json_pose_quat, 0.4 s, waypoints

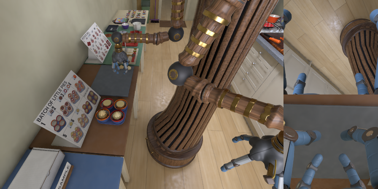R 413 -372 118, 0 0 -100, 93 37 0, 63, tips 0 -41 179, 41 0 179, 0 41 179, -41 0 179. L 110 589 223, 0 0 -100, 97 -25 0, 195, tips 0 110 179, 110 0 179, 0 -110 179, -110 0 179. Base. Camera 580 623 841, -23 -66 -72, -94 34 -1
{"right": {"position": [0.413, -0.372, 0.118], "rotation": [0.001, 0.563, 0.826, 0.000], "gripper": 0.063, "thumb": [0.000, -0.041, 0.179], "index": [0.041, 0.000, 0.179], "middle": [0.000, 0.041, 0.179], "ring": [-0.041, 0.000, 0.179]}, "left": {"position": [0.110, 0.589, 0.223], "rotation": [0.001, 0.791, 0.612, 0.001], "gripper": 0.195, "thumb": [0.000, 0.110, 0.179], "index": [0.110, 0.000, 0.179], "middle": [0.000, -0.110, 0.179], "ring": [-0.110, 0.000, 0.179]}, "base": [0.000, 0.000, 0.000]}

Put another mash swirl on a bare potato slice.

{"right": {"position": [0.328, -0.498, 0.088], "rotation": [-0.001, 0.574, 0.819, -0.004], "index": [0.042, 0.000, 0.179]}, "left": {"rotation": [0.000, 0.791, 0.612, 0.001]}}
